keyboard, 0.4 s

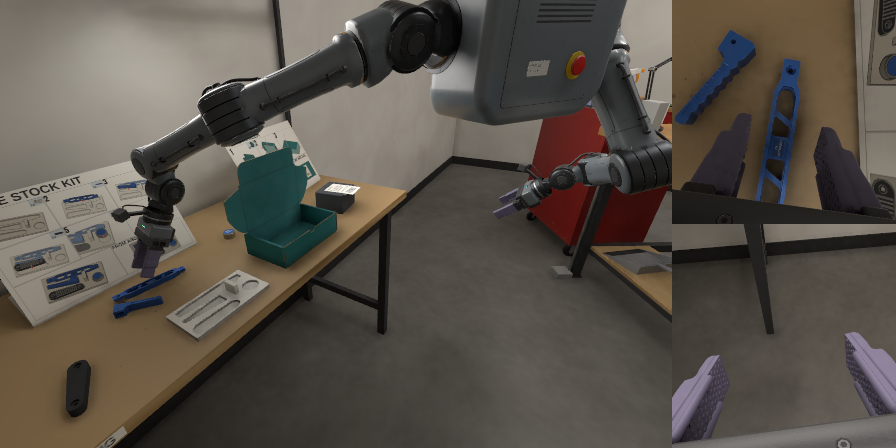R 569 498 1044, -57 67 47, 54 -13 83, 94. L -507 451 668, -34 86 -37, -73 0 68, 52. Base. Camera 509, -2 46 89, 100 4 0

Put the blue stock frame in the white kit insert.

L> f32
